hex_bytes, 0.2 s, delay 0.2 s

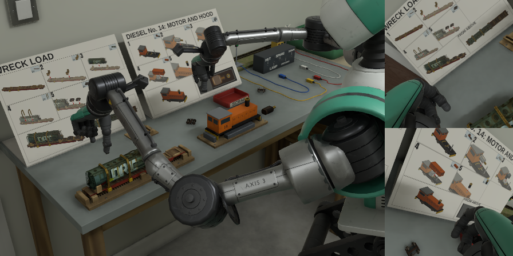R 7 646 1388, -3 100 3, -24 -4 97, 25, tips 16 19 107, 17 74 108, 6 44 74, -10 40 66, -22 39 60. L -247 631 1041, 0 100 -1, 65 -1 -76, 33, tips 15 -13 124, 15 -79 125, 6 -43 74, -10 -40 66, -22 -40 59. Base. Camera 786, -1 50 87, 100 2 0

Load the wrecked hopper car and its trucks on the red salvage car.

86586C8FD8267E59C3BD6800800800800800800800800800800800800800800800800800800800800800A8D800800800800800800800800800800800800800800800800800800
